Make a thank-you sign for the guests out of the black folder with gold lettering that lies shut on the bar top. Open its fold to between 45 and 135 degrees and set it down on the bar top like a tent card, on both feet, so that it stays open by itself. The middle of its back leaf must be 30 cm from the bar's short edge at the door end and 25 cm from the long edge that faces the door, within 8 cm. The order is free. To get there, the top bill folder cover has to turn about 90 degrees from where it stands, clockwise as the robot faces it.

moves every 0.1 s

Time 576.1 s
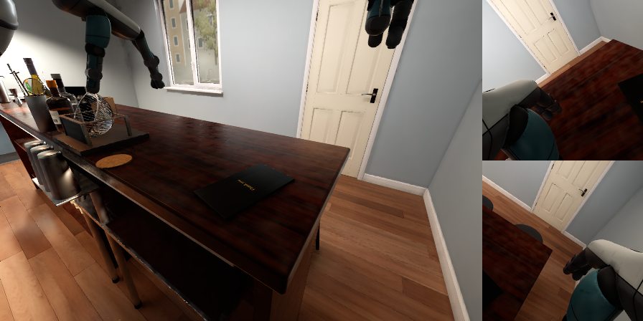C526 R544489324500600500557500582119t521486652i530630654m506630655e614478237 L439509366499600500444500417119t521514652i530370654m506370654e350535313

hold
Lt500502500i500497499m500499500
Lt500510496i500488494m500493496
Lt499519490i500478486m500483489
Lt501524484i500475480m500479486
Lt503521483m500481485
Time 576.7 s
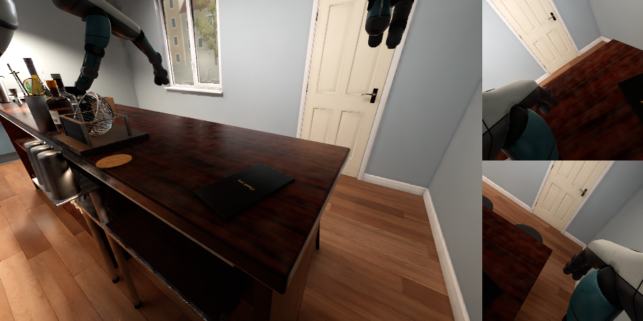C526 R544489324500600500557500582119t521486652i530630654m506630655e614478237 L439509366499600500444500417119t521532642i530351642m506354645e350535313

L500500500t500512488i500491491m500490490
Lt497505494i500495495m500491491
R500500500 Lt498502497
Lt500500499i500501500m500499499
R497501495499499505500t500503501i500497501m500496500 L503502499500503500500t501496503i500506506m500506506
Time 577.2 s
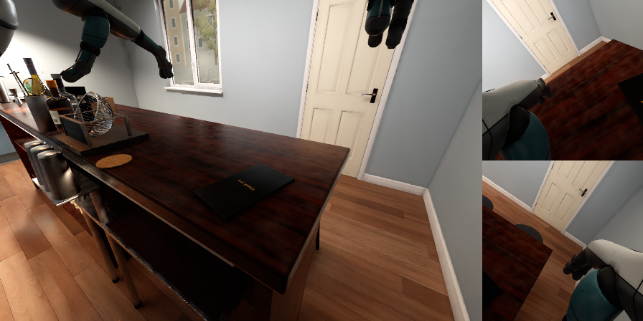C526 R544489324500600500557500582119t521486652i530630654m506630655e614478237 L439509366499600500444500417119t521544630i530341631m506340632e350535313

R491504487496497512500t500507501i500493501m500493500 L508504498500507500500t501493508i500510509m500509509
R487505481494495517500t500510501i500490501m500490500 L514507497500511500500t501490510i500511510m500511510
R485506478493495518500t500511500i500490500m500489500 L518509497500514499500t500489509i500511509m500511509
R483505477492496519500t500510500i500490500m500489500 L519511496500517499500t500489507i500506504m500506504
R481504477491497519500t500510500i500490500m500489500 L519511496500518499500t500492505i500506504m500505504
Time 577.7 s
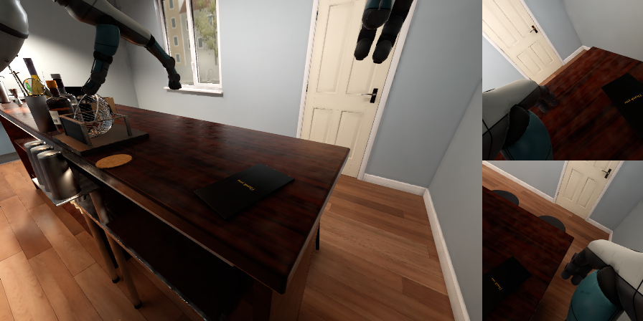C526 R537491314475596490549521585095t521500653i530615655m506616654e620486236 L445512365500600500428500430119t521530642i530355644m506355645e350536314

R480503478490497519500t500510500i500490500m500490500 L520511496500518499500t500500501i500502501m500501500
R481503478489497518500t500511500i500490500m500489500e509517502 L520511496500517498500t500500499i500506503m500503501
R480503479489498518500t500511500i500489500m500489500e507515503 L520511496500517498500t500506496i500501501m500501501
R478502480488499517500t500511500i500489500m500489500e506515504 L520511496500517499500t500501498
R476502481487499517500t500510500i500489500m500489500 L520511496500518499500t500497502
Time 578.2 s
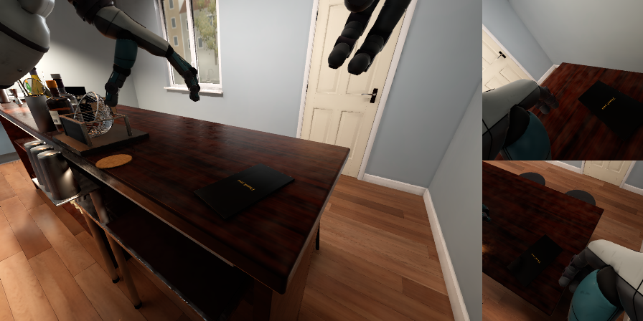C526 R525492303448581474535549580062t521517653i530598655m506599655e625494238 L456518362501600501411501455119t522530642i530359647m506357647e351534314

R476501483487500517500t500509500i500489500m500489500 L520511496499518499500t500492503i500504501m500502500
R476500485487500517500t500509500i500489500m500489500 L520511497499517498500t500499500i500500499m500501500
R475500487486501516500t500509500i500494500m500495500 L520510497500517498500t500499500i500499500
R474499488486501516500t500509500i500494500m500495500 L520511496500517499500t500495502i500503501m500502501
R472499490486502516500t500501499i500496499m500498499e501515509 L520511496500517499500t500488505i500508504m500504502
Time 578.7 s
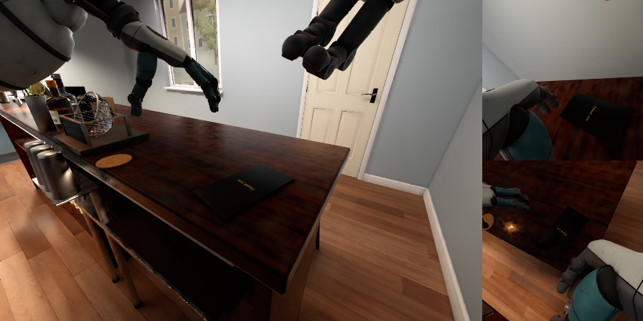C526 R512491294428556459519573566034t521530653i530585655m506585655e626503243 L466523360502600500401502485119t522524645i530360647m506359647e353527315

R472499492487503516500t501508498i500490498m500494499 L520511496500517499500t500501500i500499500m500499500
R472498495487504516500t500501500i500499500m500498500 L520511496500518499500
R471498497487505516500t500503500i500499500 L520511496500518499500
R471498500487505516500t500510498i500495498m500497499 L520511497500517499500t500503499i500498499
R471499502488506516500t500500501i500502500m500501500 L519510497500517499500
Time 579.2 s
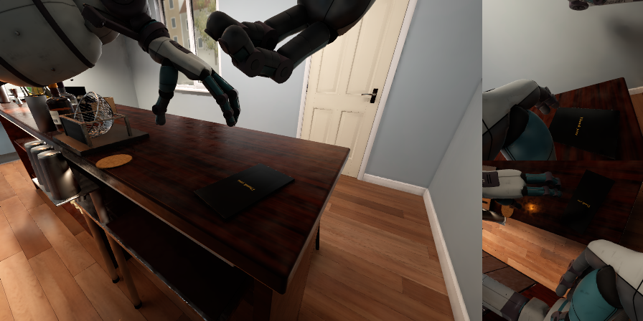C526 R497489292414525455501588547023t522537652i530578654m506581654e625511248 L476529358502600499401503516119t522525645i530359647m506358647e357517317

R471499503488507516500i500504501m500501500 L519510496499517499500
R471499504488508516500m500502501e500519508 L519510496499517499500
R471499506488508516500e501517506 L518510496500517499500
R473499509489509516500e500516506 L516510497500517499500e518487512
R473499510490510515500e500515506 L515509497500517499500
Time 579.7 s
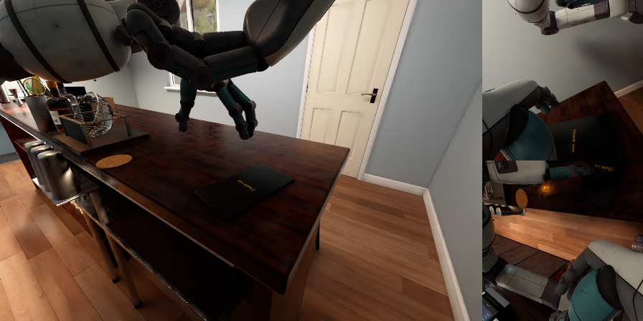C526 R482487295407493464481593530027t522534654i530582655m506582654e625520253 L485534356503600498411504545119t522525645i530359647m506358647e366507322

R475501511490511514500 L517512497500516499500
R476501512490511514500 L521514496500515499500
R478504512490511514500 L525524495500514500500
R479504513490512514500 L528532494500513500500
R482506514490512514500 L526535495500512499500
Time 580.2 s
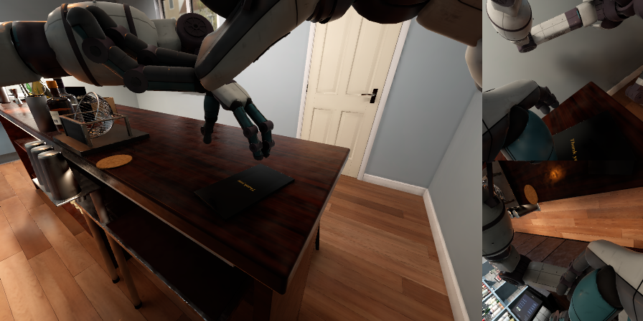C526 R470487302407466485464591519027t522534654i530582655m506582654e624526256 L496545354503600497426504567119t522525645i530359647m506358647e377501329

R484506515490511513500 L521531496500510499500
R488506511492508510500 L513520497500507499500
R494503505
hold
L499499500
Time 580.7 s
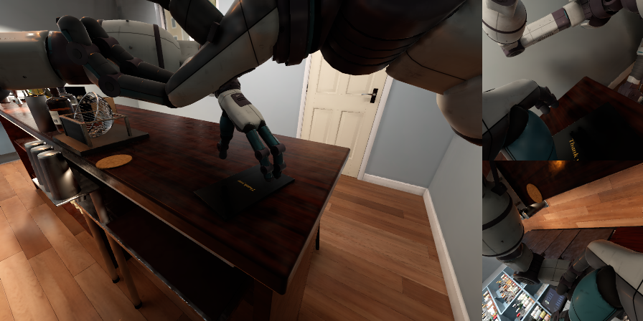C526 R466488307412453499453587515027t522534654i530582655m506582654e624527256 L502554352503600496433505574119t522525645i530359647m506358647e383500333

hold
hold
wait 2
L500500500
hold
hold
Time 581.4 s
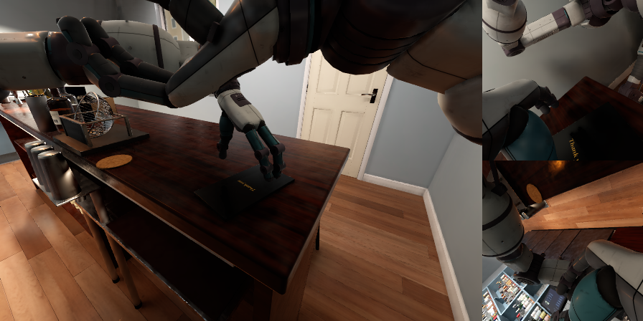C526 R466488307412453499453587515027t522534654i530582655m506582654e624527256 L502554352504600496433506574119t522525645i530359647m506358647e383500333

R500501501499501501500 L500503501
R500503505496504503500 L504516502
R500505509492507505500 L507530503
R501507513489508507500 L506532502
R502509514488509509500 L503524502
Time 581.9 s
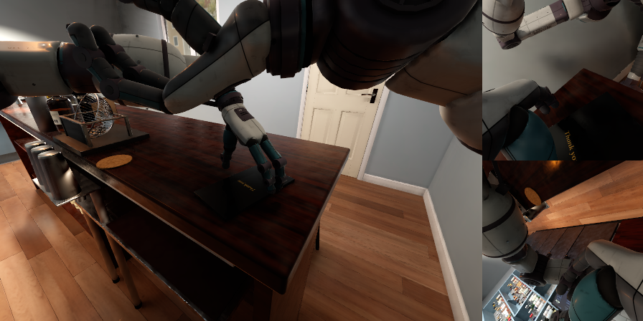C526 R466489310415448511449585510027t522534654i530582655m506582654e625524254 L504563353503600496433505574119t522525645i530359647m506358647e385502336

R502511513487509510500 L501516501
R502511511487508510500 L500512499
R502508508491505506500 L499507499
L499505500500501500500
hold
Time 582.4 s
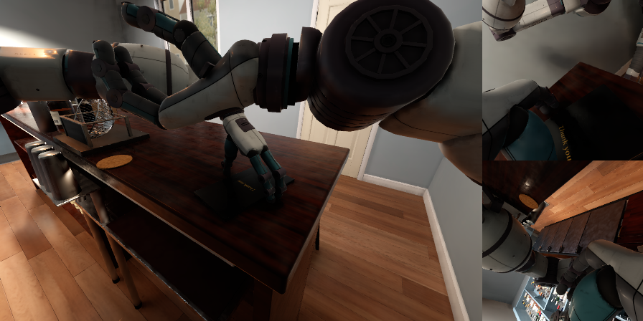C525 R467493316425441528439579503027t522534654i530582655m506582654e626520252 L504567353503600497434504575119t521526645i530359647m506358647e385503337

L500504501
hold
hold
Lt501499500
hold
hold
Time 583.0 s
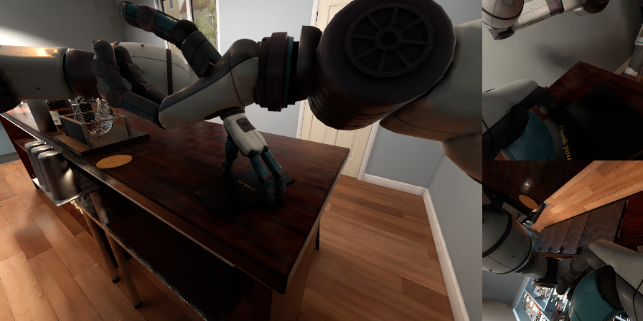C525 R467493316424441529439579502027t522534654i530582655m506582654e626520252 L504568353502600498434503575119t521525645i530359647m506358647e386503336

hold
R502506506494503505500 L499502500t500497502i500504502m500503502
R504512511488506509500 L500500500t500494505i500508505m500507505
R506517514485507511500 Lt500490506i500510506m500510506
R506518513485508510500 Lt500488506i500511506m500511505
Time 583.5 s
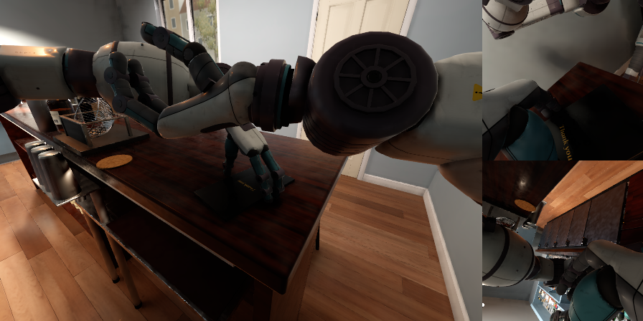C525 R469498321434438543430571495027t522534654i530582655m506582654e626518251 L504567353503600498434504575119t521523648i530367652m506365653e386503336

R508519512484508509500 L500502500t500486506i500511504m500511503
R508519511484509509500 L500502500t500484505i500511502m500513501
R509521510484509508500 Lt500482504i500497499m500511501
R508522510484510507500 Lt500491503m500510500
R509522509483510506500 L500503500t501495502i500503501m500501501
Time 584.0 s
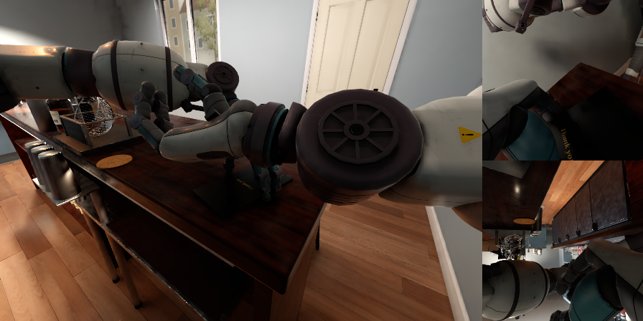C526 R474508327452446569419558489027t522534654i530582655m506582654e625509248 L504566353503600497434504575119t521518650i530370653m506376654e386503336

R509522509483511506500 Lt501492503i500510502m500502501
R508523508483511505500 Lt500489503i500510502m500502501
R507522507485511504500 Li500505501m500504500
R504515504490508503500
L500503500
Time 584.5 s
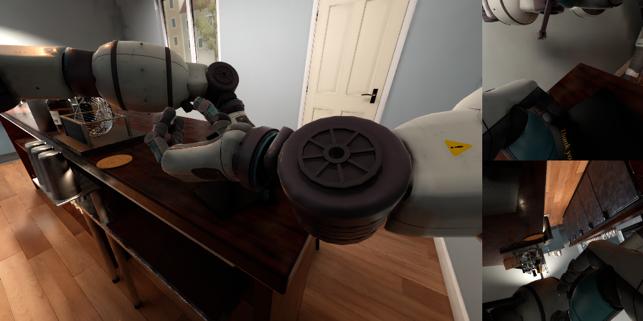C525 R478519331468460586414549490027t522534654i530582655m506582654e621497247 L504566354503600497434504575119t520517650i530376655m506376654e386503336

hold
hold
R502506502497503501500 L502500501501500502500
R503512504493506502500 L505498502505500505500
R504519506490510503500 L512494508509500508500
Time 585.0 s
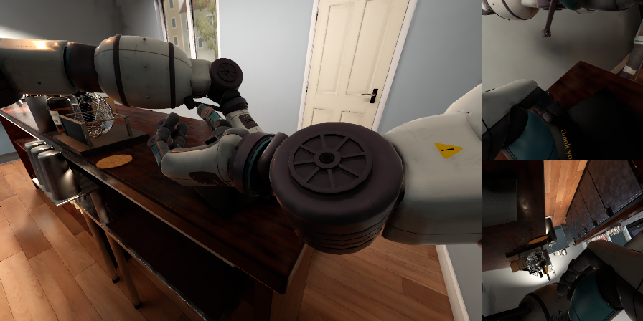C526 R479522332473465590412547492027t522534654i530582655m506582654e619495247 L505565354499600501434498575119t521516651i530376655m506375654e388501336

R505522508488513504500 L520491514513500511500
R505524510488515505500e481494517 L526490518515499514500
R506524512489516505500e482504522 L529490519516499514500
R506523513491518505500e480506526 L528490518516500514500
R506522515493518505500e479512529 L524491515516500514500e546475501
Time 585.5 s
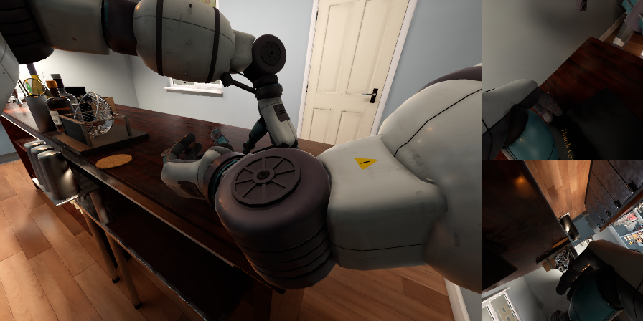C526 R483534338501481598409540509027t522534654i530582655m506582654e610493256 L517560364476594526438465570119t521515651i530376655m506376654e409482337

R506521514494519504500e480519531 L517492507516500513500t501493502e535489504
R507521512494519504500e478518530 L511493500516500513500e526497505
R506520509495520503500 L507493495516500513500e524497504
R507518507496520503500 L506494493516499514500e524499505
R507517503496520502500 L506495492516500514500t500490503i500507500m500505500e526500506
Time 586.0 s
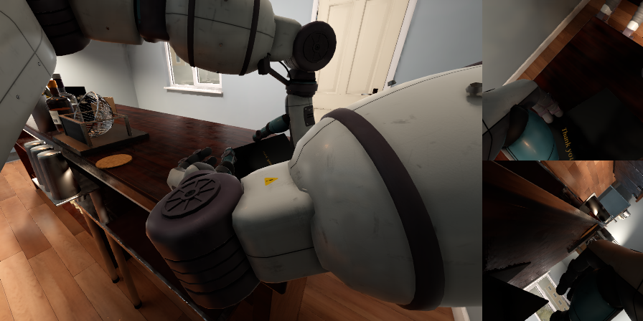C526 R488544343534490594414536535027t522534654i530582655m506582654e598499270 L521555364457576549450435557114t522513652i530379655m506378654e424479339

R508516501496520502500 L507496492515500514500t500490503i500507500m500505500e528503507
R507515498496520502500 L508497491515500514500t500490503i500506500e530504507
R508515496496520502500e474519524 L507498491515500513500m500505500e531506507
R508513493496520501500e478531525 L506498493513500512500e528500503
R509513491496520500500e481539525 L505499494510500509500e524499501
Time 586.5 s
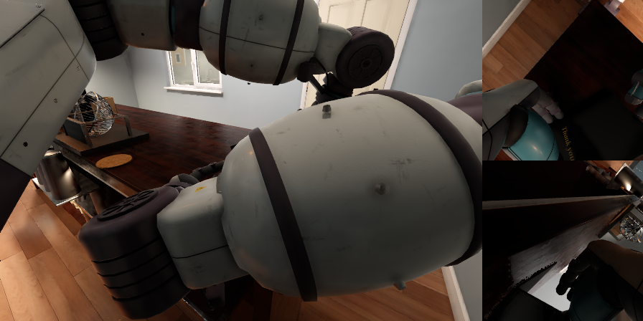C526 R494552340563498577429538559027t522534654i530582655m506582654e585505281 L524552361443551564466414538109t522510653i530383655m506378654e438480342

R508510490497517500500e483537521 L504499496506500505500e515499500
R506507492497514500500e487527515
R503503495
R500501498
hold
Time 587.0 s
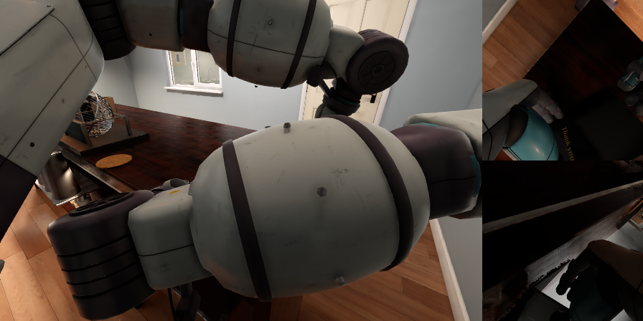C526 R497555337574500567439541568027t522534654i530582655m506582654e580516287 L525552360442547566469412535109t522510653i530383655m506378654e442480342

R500500500500501500500
hold
hold
R506502510
R513504519
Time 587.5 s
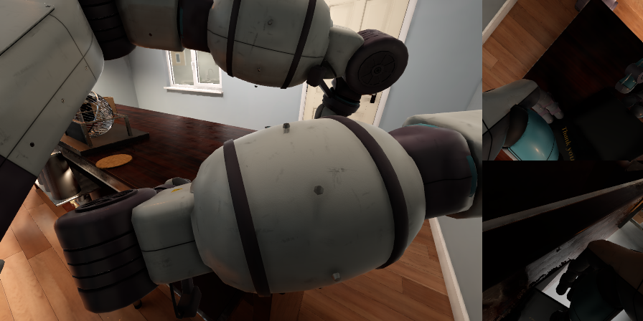C526 R498555339575500566440541568027t522534654i530582655m506582654e581516287 L525552360442547566469412535109t522510653i530383655m506378654e442480342

R520504523
R521503521e520499490
R519501516
R513500511
R507500506
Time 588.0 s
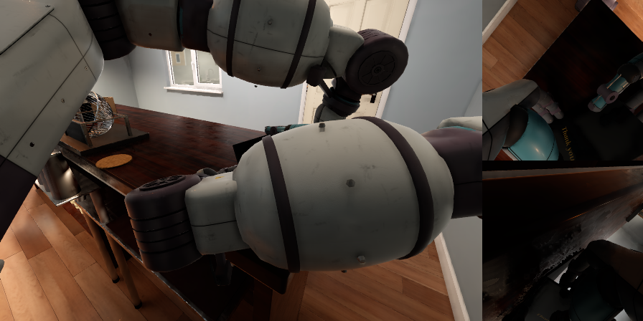C526 R507556348575500566440541569027t522534654i530582655m506582654e589517283 L525552360442547566469412535109t522510653i530383655m506378654e442480342

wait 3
Lt499493502
hold
hold
R499500499
hold
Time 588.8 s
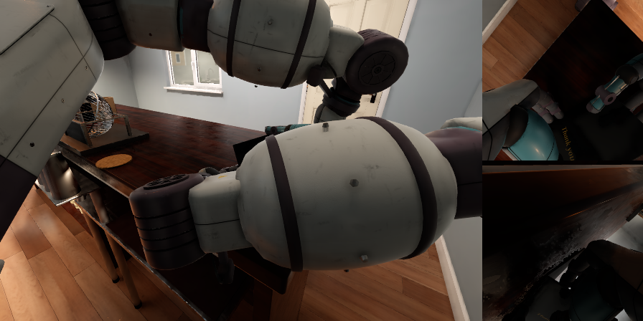C526 R507556348575500566439541568027t522534654i530582655m506582654e589517282 L525552360442547566469412535109t522510653i530383655m506378654e442480342

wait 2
Rt500504500i500498500m500498500
Rt500507500i500495500m500495500
Ri500495500m500495500
Rt500506500i500495500m500495500
Rt500505500i500495500m500495500
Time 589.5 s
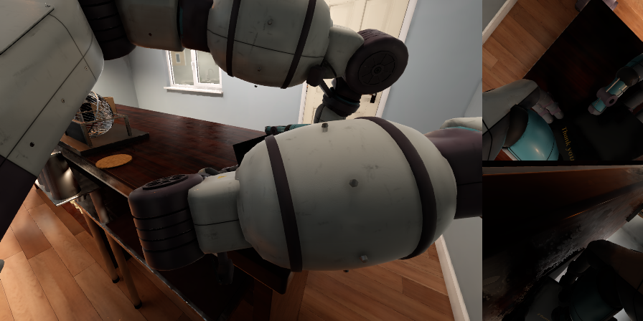C526 R507556348575500566439541568015t522541654i530576655m506577655e589517282 L525552360442547566469412535109t522510653i530383655m506378654e442480342

Rt499505500i500495500m500495500
Rt499505500i500495500m500495500
Rt500505500i500494500m500495500
Rt500506500i500494500m500495500
Rt500501500i500494500m500495500
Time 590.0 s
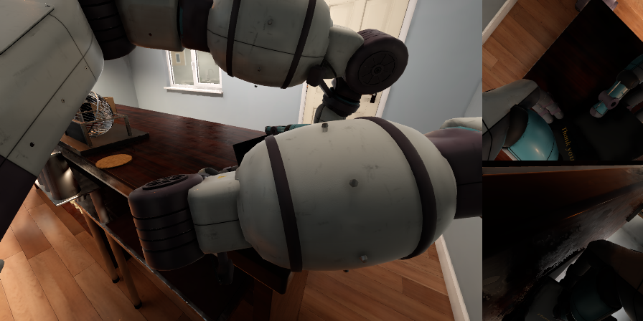C526 R507556348575500566439541568002t521547654i530569655m506570655e589517282 L525552360442547566469412535109t521510653i530383655m506378654e442480342

Rt500506498i500496499m500498499
R501500500t502516494i500491496m500496497
Rt503525490i499486493m500494496
Rt503526489i499484493m501493496
Ri499483493m501492496
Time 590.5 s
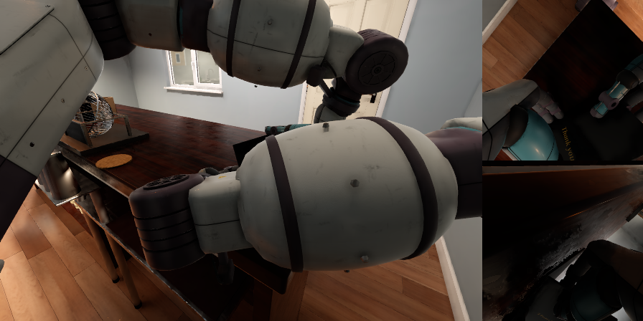C526 R507556348575500566439541568000t521550653i529568655m506569654e589517282 L525552360442547566469412535109t522510653i530383655m506378654e442480342

hold
hold
L500493500i500501500m500504500
L500485499t500501500i500494499m500497500
L503473496497500498500t499508497i500486497m500490498
L506465493494500495500t500512495i500483496m501489498
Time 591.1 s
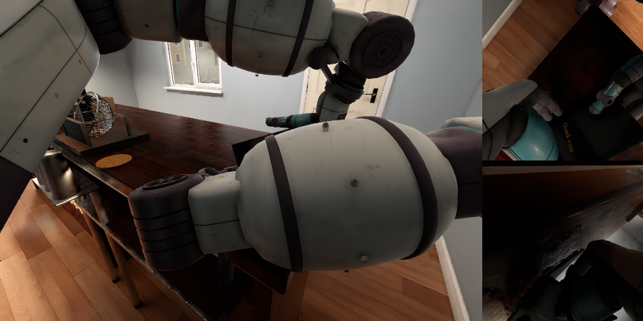C526 R507556348575500566439541568000t521550653i529567655m506569654e589517282 L526545359443550565467413538119t521514652i530373653m505371653e441478340

L506463493490500491500e486498498
R500499501500500499500 L503466495488500489500e481504501
R498497503498498497500 L499471500486500488500t502501499
R497494505495496495500 L496475503485500487500
R497489508492493492500 L489478509485499487500t501501500
